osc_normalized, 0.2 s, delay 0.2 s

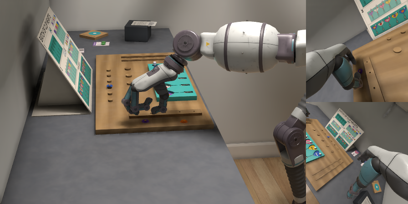R 537 -547 283, 0 0 -100, 100 0 0, 119, tips 21 -14 152, 30 130 154, 6 130 155. L 903 114 43, 6 -1 -100, -98 21 -6, 20, tips 24 -30 133, 25 -86 135, 9 -54 93. Camera 1542 1374 696, -43 -81 -40, -88 47 0

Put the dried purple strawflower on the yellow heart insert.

[0.000, 0.000, 0.000, 0.000, 0.000, 0.000, -1.00, 0.000, 0.000, 0.000, 0.000, 0.000, 0.000, 0.000, 0.000, 0.000, 0.000, 0.000, -0.059, 0.000, 0.000, 0.000, 0.66, 0.000, 0.000, 0.000, 0.000, 0.000, 0.000, 0.000, 0.000, 0.000]
